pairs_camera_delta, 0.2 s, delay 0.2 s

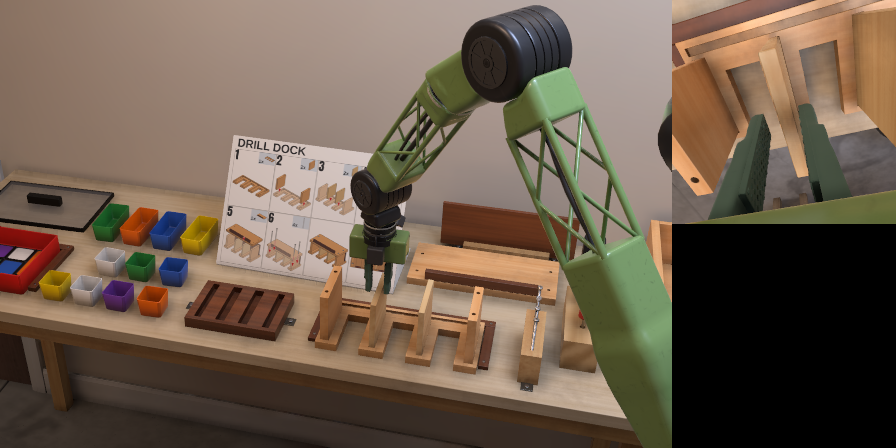R 85 135 1888, 0 85 53, 97 13 -21, 26. Base. Camera 1224, 1 -85 -53

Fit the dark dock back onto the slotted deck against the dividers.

position x=+0 y=-42 z=-27 rotation rx=+0.0 ry=+0.0 rz=+0.0 | base forward=+0 left=+0 turn_left=+0.0
